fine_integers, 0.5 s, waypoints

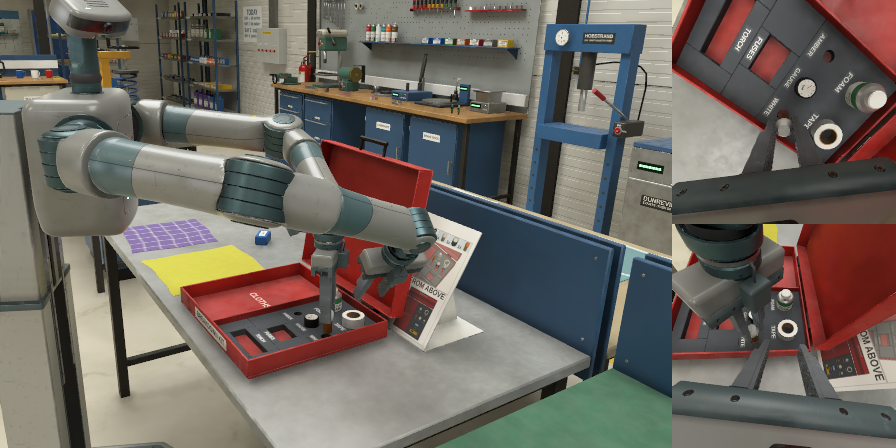R 653 -224 973, -15 64 -75, 97 23 0, 47. L 567 -178 900, 0 -1 -100, 37 93 0, 27. Base. Camera 377 -1386 1513, 16 94 -31, 99 -16 2
65278,-22426,97310,-15645,-19722,-5838,4672,56710,-17824,89955,5964,30801,-76,2662,0,0,0

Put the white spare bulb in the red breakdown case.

65305,-22394,97279,-15649,-19727,-5826,4672,56389,-17880,89356,5965,30805,-67,2407,9,39,-4
